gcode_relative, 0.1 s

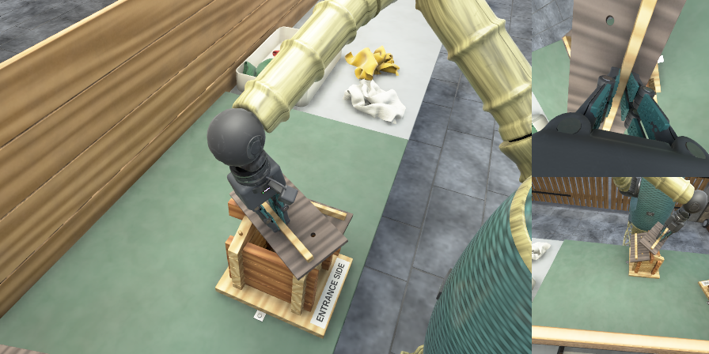R 521 85 279, -11 -27 -96, 34 89 -29, 14. Base. Camera 231 499 880, 42 -57 -70, -81 -59 -1

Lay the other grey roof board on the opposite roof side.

G91 G1 X-3.5 Y17.1 Z-7.9 A-0.8 B-0.2 C6.1 S0.0
